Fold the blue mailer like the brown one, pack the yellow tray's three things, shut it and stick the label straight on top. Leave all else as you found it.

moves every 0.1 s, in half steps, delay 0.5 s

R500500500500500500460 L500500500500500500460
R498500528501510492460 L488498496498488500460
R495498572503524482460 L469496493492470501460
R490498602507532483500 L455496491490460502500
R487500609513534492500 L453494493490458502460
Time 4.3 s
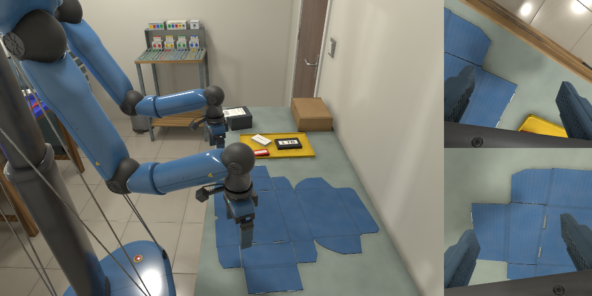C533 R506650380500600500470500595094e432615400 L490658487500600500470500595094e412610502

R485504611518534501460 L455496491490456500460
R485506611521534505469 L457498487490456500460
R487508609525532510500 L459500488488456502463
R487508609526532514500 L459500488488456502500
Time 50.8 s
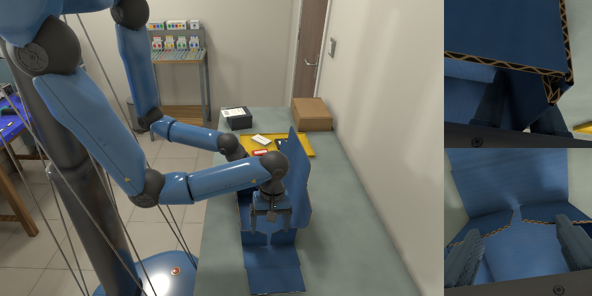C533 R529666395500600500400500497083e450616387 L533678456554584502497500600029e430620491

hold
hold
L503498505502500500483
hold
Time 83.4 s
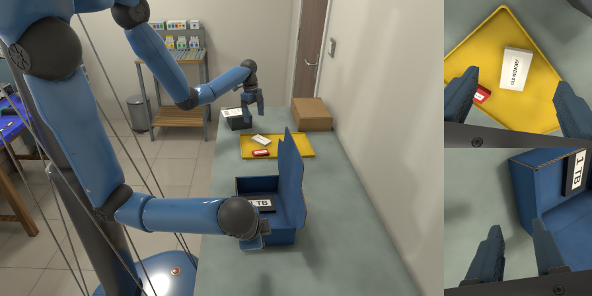C533 R519653379526584548495451587034e431620380 L533657552512599488575499566086e462612513

L507544491
L505540493
L503524496
hold
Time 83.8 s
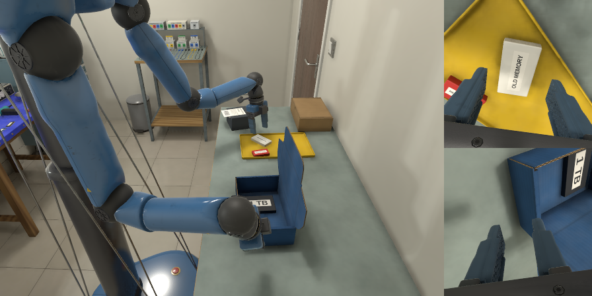C533 R519653379526584548495452587034e431620380 L540671544511599487575500566068e464612511

hold
hold
L500500500500500500496
L500500500
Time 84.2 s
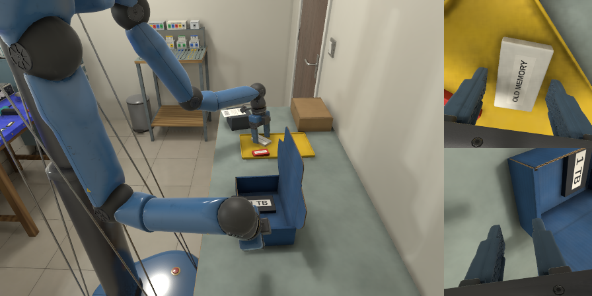C533 R519653379526584548495452587034e431620380 L542681541511599487575500566068e466611511

hold
hold
hold
L498500500500500500496
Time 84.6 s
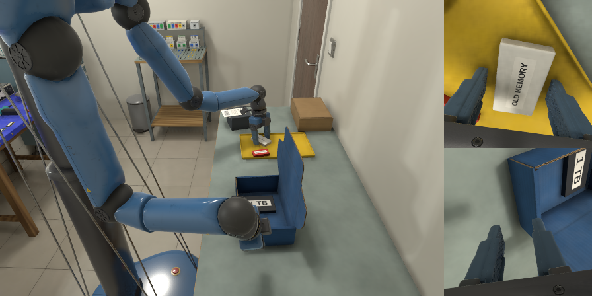C533 R519653379526584548495452587034e431620380 L542682541511599487575500566068e466611511

hold
L500498500500500500496
hold
L500500500500500500496
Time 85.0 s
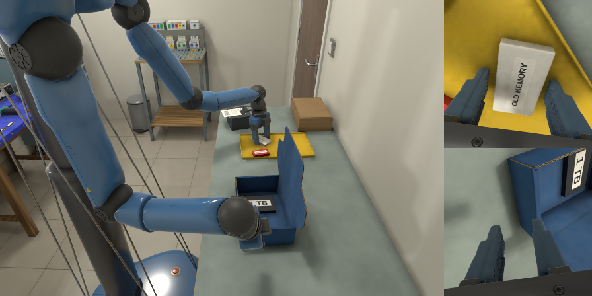C533 R519653379526584548495452587034e431620380 L542682541511599487575500566064e466611511

L500500500
L500500500500500500496
hold
L500500500500500500496
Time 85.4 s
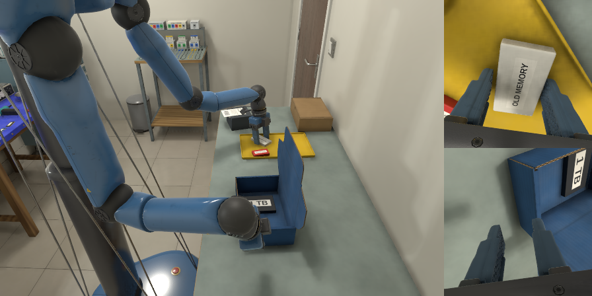C533 R519653379526584548495452587034e431620380 L542682541511599487575500566056e466611511

hold
L500500500500500500496
hold
hold
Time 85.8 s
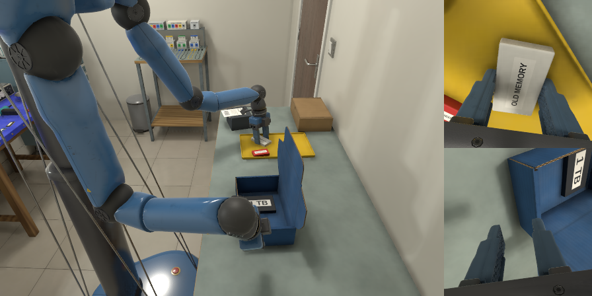C533 R519653379526584548495452587034e431620380 L542682541511599487575500566049e467611511

L500456500500500500506
L498414498
L492400487500504500500
L482408471500508500500
L469428449500516500500
L458452429498522502500
L452474418498526502500
L449490411500528502500
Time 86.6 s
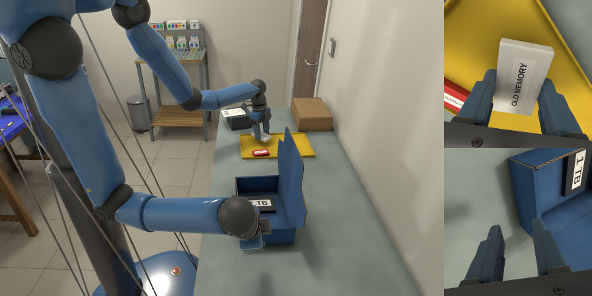C533 R519653379526584548495452587034e431620380 L542673541511599488575500566048e465611510

L447498409500528500500
L452500408498526500500
L456502406498524500500
L462502405500522500500
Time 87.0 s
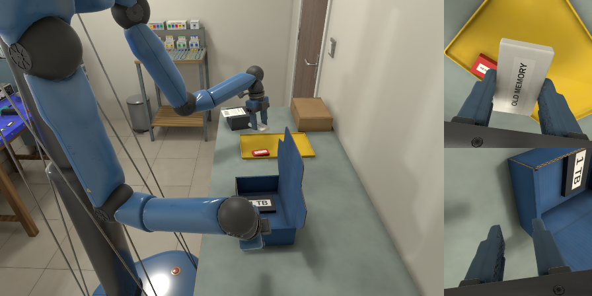C533 R519653379526584548495452587034e431620380 L536658531510599486582499557048e459615505

L471500402500520500500
L477500401498518500500
L483500400498516502500
L490500397498514502500
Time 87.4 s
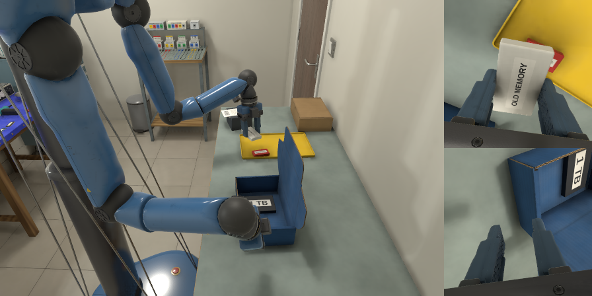C533 R519653379526584548495452587034e431620380 L526656511507599485592499540048e448619497

L497502398498510502500
L503502399500508500500
L506500398500508500500
L506500396498506500500
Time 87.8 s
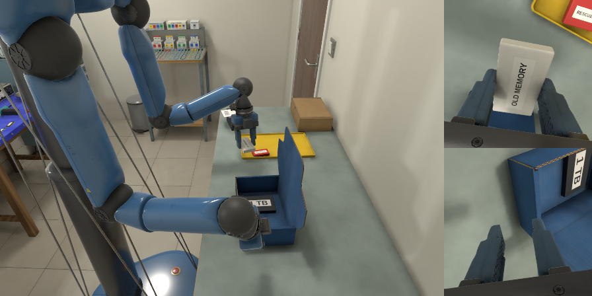C533 R519653379526584548495452587034e431620380 L519657490505599484597499525048e439620492

L508500398498506500500
L506500398498508500500
L508500396498508500500
L508500398498506500500
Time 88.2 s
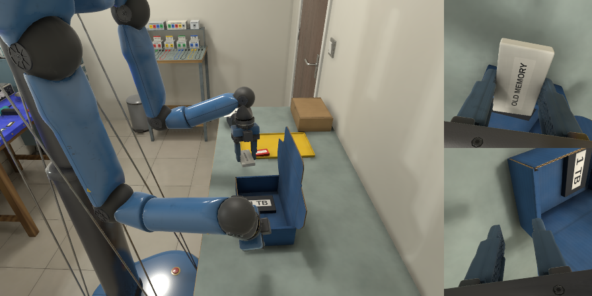C533 R519653379526584548495452587034e431620380 L518657468503599484599500517048e440620490

L506500398498506502500
L506500398500506500500
L508500398500506500500
L506500406498506500500
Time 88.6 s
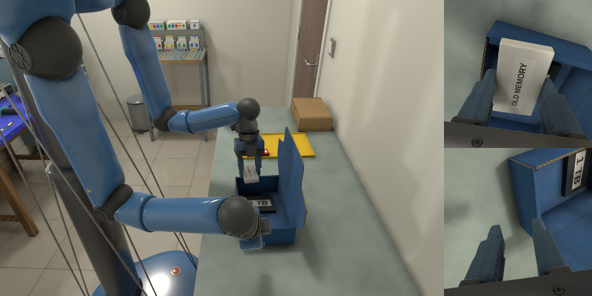C533 R519653379526584548495452587034e431620380 L519657446502599484599500511048e446619485

L503498442498504500500
hold
L500498500
hold
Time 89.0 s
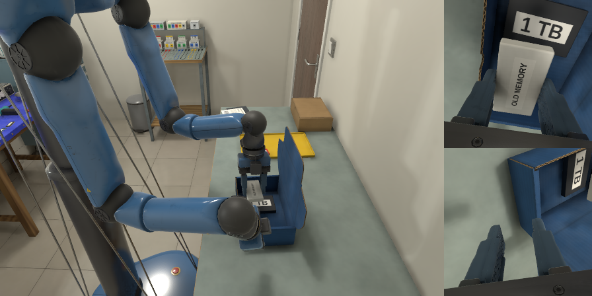C533 R519653379526584548495452587034e431620380 L520658423501599484600500506048e454616475

hold
hold
L500540500
L500582502
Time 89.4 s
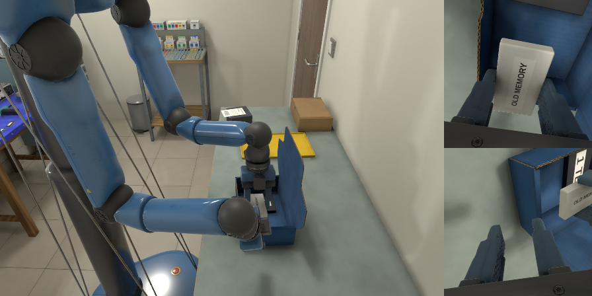C533 R519653378526584548495451587034e431620380 L521658410500599483600500503048e459613468

L499594504
L499584504
L500566502
L500544500
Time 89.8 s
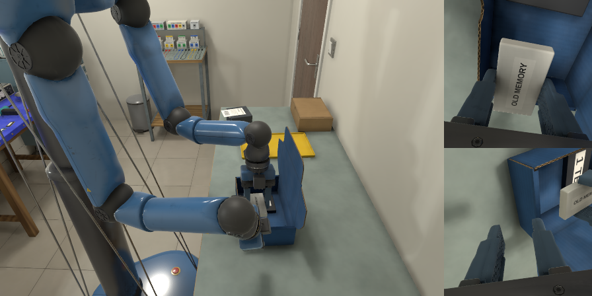C533 R519653379526584548495452587034e431620380 L521658410501599483600500503048e459613469

L500520500
hold
hold
hold
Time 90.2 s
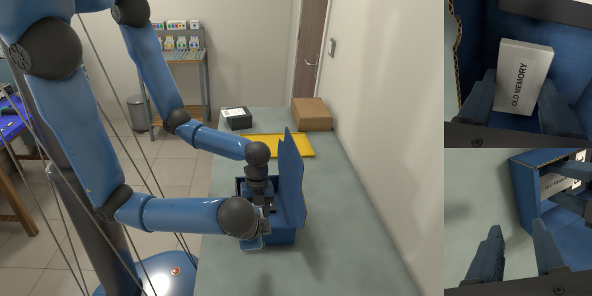C533 R519653379526584548495452587034e431620380 L521676410500599483600500503048e458613469

hold
L500500500500500500511
hold
L498500498
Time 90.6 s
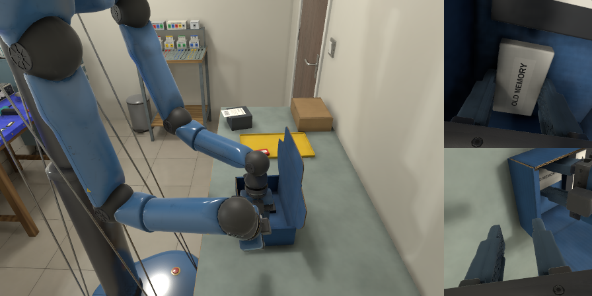C533 R519653379526584548495452587034e431620380 L521682410501599483600500503048e459613469

hold
hold
hold
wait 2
L500492500
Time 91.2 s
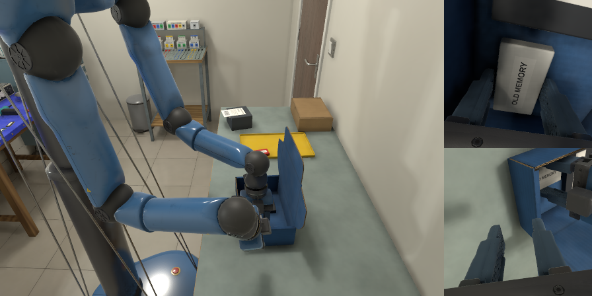C533 R519653379526584548495452587034e431620380 L521682410501599483600500503059e459613469

L500456500
L500418502
L499404508
L499408520
L497432548
L494460576
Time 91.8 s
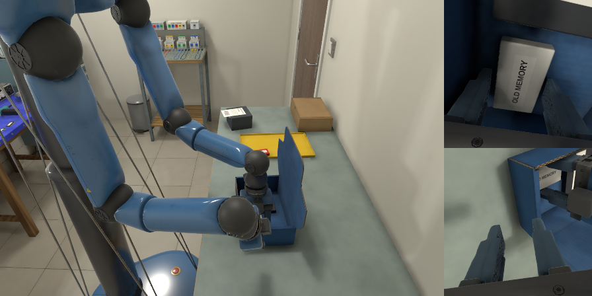C533 R519653379526584548495452587034e431620380 L521681410500599483600500503059e459613469

L494482594
L494494602500498500500
L494500602
L493500600502498500500
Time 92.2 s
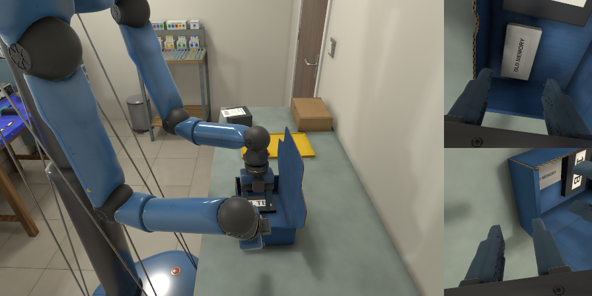C533 R519653379526584548495451587034e431620380 L521661413501598483600499503059e458614470

L493500600
L495502600
L495502600500498500500
L494500602
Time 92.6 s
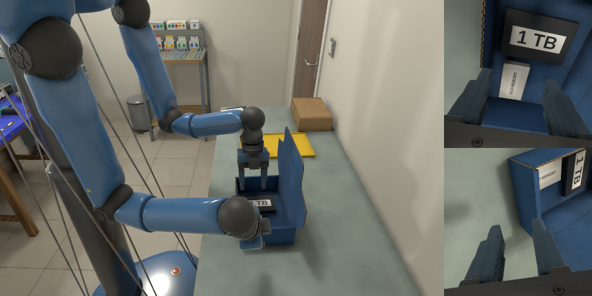C533 R519653379526584548495452587034e431620380 L520657434501598482600500504059e451617479

L498500603502498500500
L503500602502496500500
L507500600502496498500
L511500601503496496500
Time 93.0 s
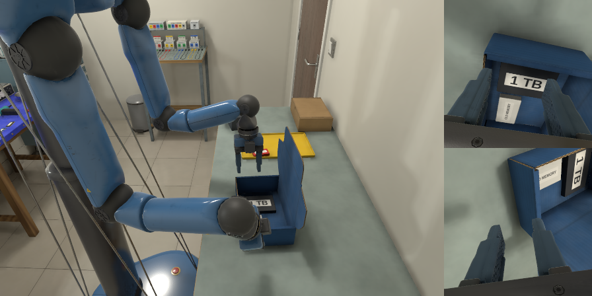C533 R519653379526584548495451587034e431620380 L518657456501598483600500505059e444619487

L517502600503496496500
L523502599503496496500
L529500600502494498500
L533500598502492500500
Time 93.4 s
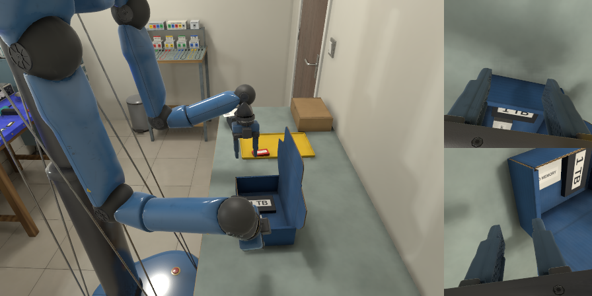C533 R519653379526584548495452587034e431620380 L518657478502598482600500507059e440620490

L538500595502492502500
L542500594499492504500
L545500592499492504500
L544502584502492502500
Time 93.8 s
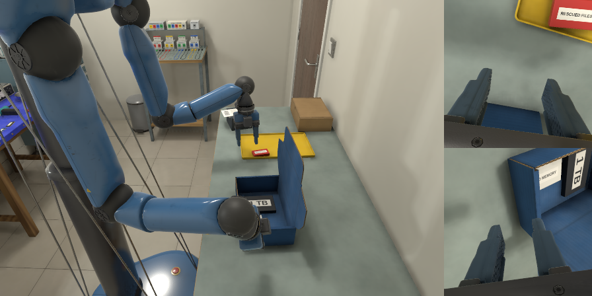C533 R519653379526584548495452587034e431620380 L522657500505598483599497511059e442620493

L529500551
hold
hold
L498498498500500500500
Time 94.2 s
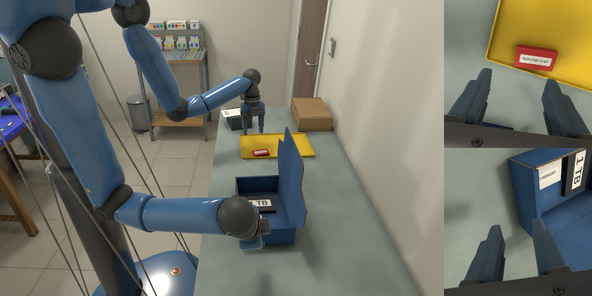C533 R519653379526584548495452587034e431620380 L530657521504598483599499517059e454617500

hold
L500500500
L501506496500500500530
L503528478
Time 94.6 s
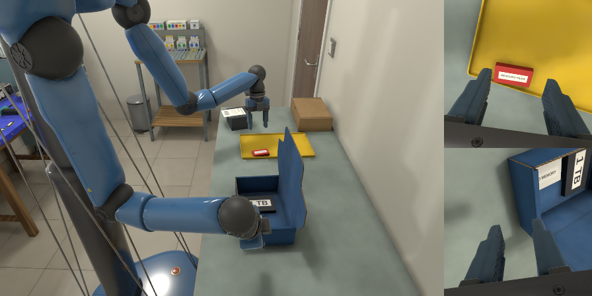C533 R519653379526584548495452587034e431620380 L535658530503599483598500519059e462614506

L506552458
L506564450
L505566452
L505558464
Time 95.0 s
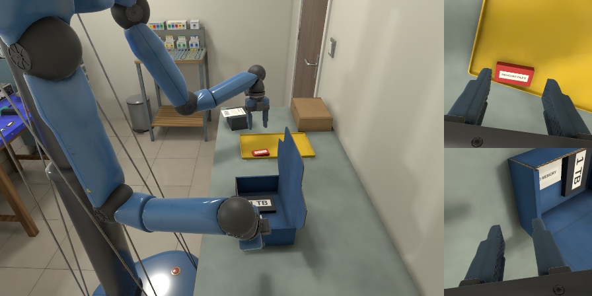C533 R519653379526584548495452587034e431620380 L535658530503599483598500519059e462614506

L503550478
L502546488
L501540492
L501522494
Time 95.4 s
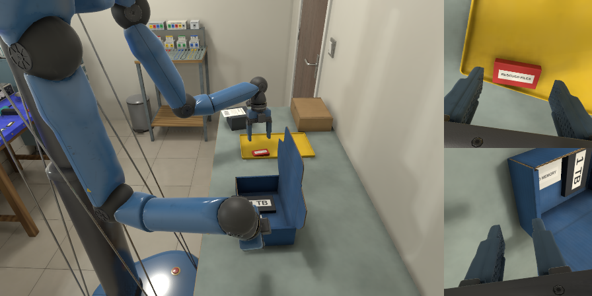C533 R519653379526584548495452587034e431620380 L536669521503599483598500519083e460615503

L500506498
hold
hold
L500498500500498500496
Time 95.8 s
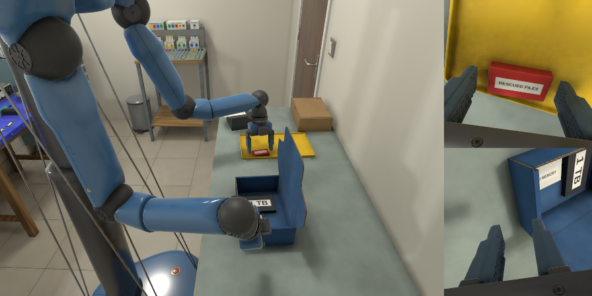C533 R519653379526584548495452587034e431620380 L537681517503599483598500519089e460615501

L500500500
hold
hold
L500498500500502500496
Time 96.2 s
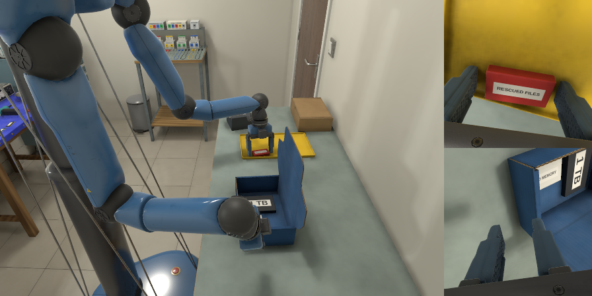C533 R519653379526584548495452587034e431620380 L537682516503599483598500519089e460615501

hold
L500500500500500500496
hold
L500500500500500500496
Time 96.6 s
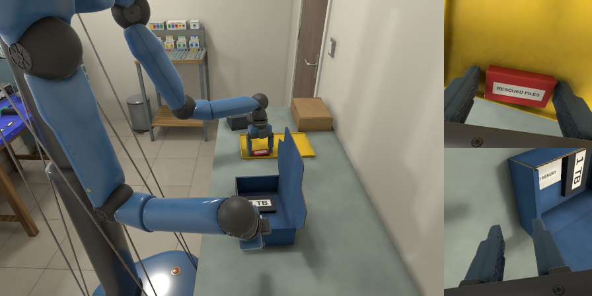C533 R519653379526584548495452587034e431620380 L537683516503599483598500520085e460615501

hold
L498498500500500500496
hold
L500500500500500500496
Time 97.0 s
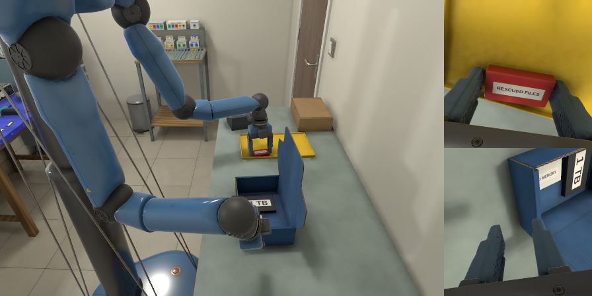C533 R519653379526584548495452587034e431620380 L537683516503599483598500520077e460615501

hold
hold
hold
L500454500
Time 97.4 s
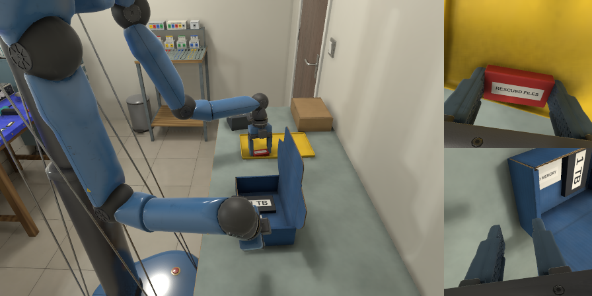C533 R519653379526584548495452587034e431620380 L537682516503599483598500520071e460615501

L498410498500498500500
L495402491500490500500
L491412482500480500500
L484432471500466500500
L478456460500456502500
L476474456498450502500
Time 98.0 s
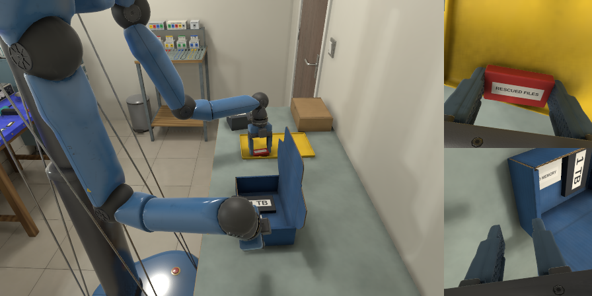C533 R519653379526584548495452587034e431620380 L537679516503599483598500520071e460615501

L476486456498448500500
L477494454500448500500
L477498450500448500500
L478500444500448500500
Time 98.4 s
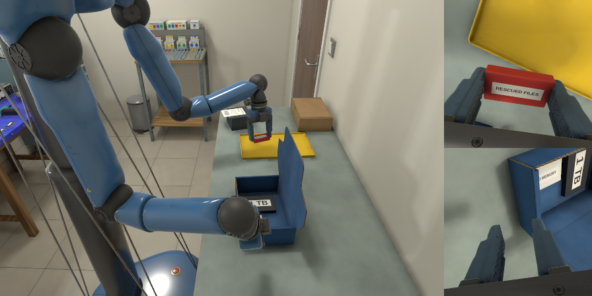C533 R519653379526584548495452587034e431620380 L535660513506599485594499534071e456616499

L482502434498450500500
L488502421498454500500
L496500408500458500500
L505500402500468500500
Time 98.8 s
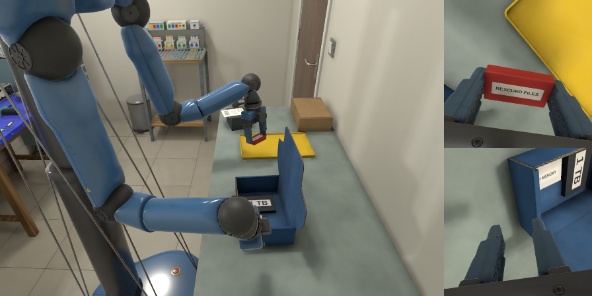C533 R519653379526584548495452587034e431620380 L530656503511599488574500568071e448619494

L512500399498478500500
L514502397498482500500
L516500397498484500500
L516500397498484500500
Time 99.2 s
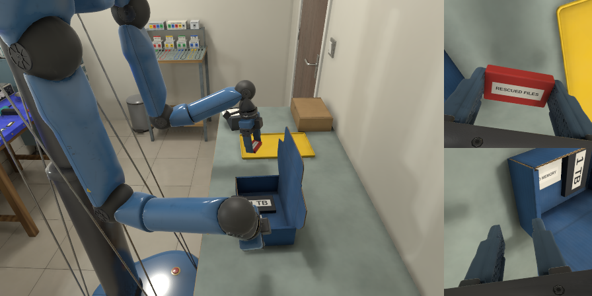C533 R519653379526584548495452587034e431620380 L527657488515599493544500590071e441620491

L514500399498484500500
L514500399500486500500
L516500397500486500500
L516500397498484500500
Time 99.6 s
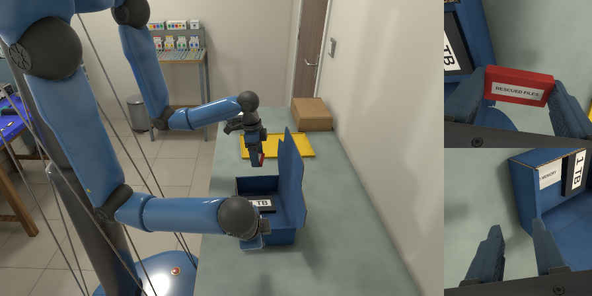C533 R519653379526584548495452587034e431620380 L529657466517599497525499597071e444619487

L514500399498484500500
L514500399498486500500
L513500405498486500500
L509498443
